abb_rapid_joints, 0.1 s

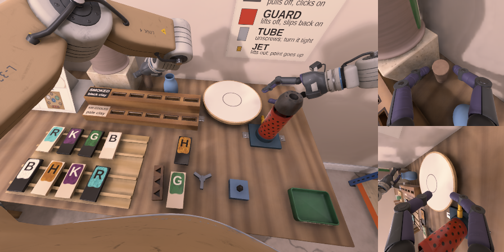R joints 99 43 -111 78 -30 34 -119, 530 -186 94, 20 72 -66, -5 -67 -74, 36, tips 0 -26 146, 0 26 147. L joints 104 -6 -137 60 -76 -12 -62, 594 280 81, 50 58 -64, 76 -65 1, 47, tips 0 32 146, 0 -32 146. Torso joints 442. Base. Camera 98 12 480, 55 11 -83, 18 -98 0
T_ROB_R: MoveAbsJ [98.7,43.1,-111.3,78.4,-29.7,34.0,-119.3], vmax, fine, tool0;
T_ROB_R: g_MoveTo 36.2;
T_ROB_R: Set_thumb [0.0,-26.4,146.5];
T_ROB_R: Set_index [0.0,26.3,146.8];
T_ROB_L: MoveAbsJ [104.4,-6.4,-136.7,60.0,-75.7,-11.5,-62.3], vmax, fine, tool0;
T_ROB_L: g_MoveTo 47.3;
T_ROB_L: Set_thumb [0.0,32.1,145.6];
T_ROB_L: Set_index [0.0,-31.7,146.3];
Set_torso [442.3];
Set_base [0.0,0.0,0.0];

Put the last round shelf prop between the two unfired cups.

T_ROB_R: g_MoveTo 36.5;
T_ROB_R: Set_thumb [0.0,-26.2,145.9];
T_ROB_R: Set_index [0.0,26.9,146.6];
T_ROB_L: MoveAbsJ [104.3,-6.4,-136.8,59.8,-75.6,-11.5,-62.4], vmax, fine, tool0;
T_ROB_L: g_MoveTo 39.1;
T_ROB_L: Set_thumb [0.0,28.1,145.6];
T_ROB_L: Set_index [0.0,-26.7,146.3];
Set_base [0.0,-0.1,0.0];
